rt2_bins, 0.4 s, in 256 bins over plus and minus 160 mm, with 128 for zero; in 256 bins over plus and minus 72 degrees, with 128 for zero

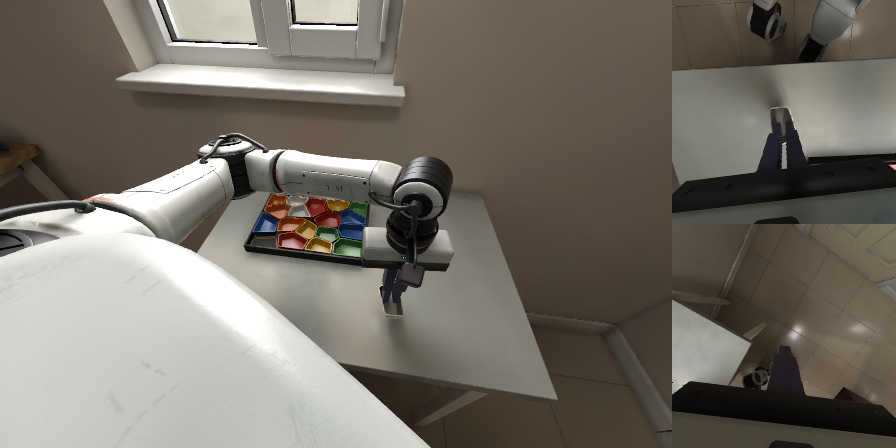R 430 -330 262, 0 0 -100, -59 -81 0, 0. L 388 128 64, 0 0 -100, -60 80 0, 8. Base. Head 40 46. Camera 132 52 516, 53 45 -72, 64 -77 0

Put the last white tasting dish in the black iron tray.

0 128 128 128 128 128 128 255 125 212 132 128 128 75 235 128 128 128 128 128
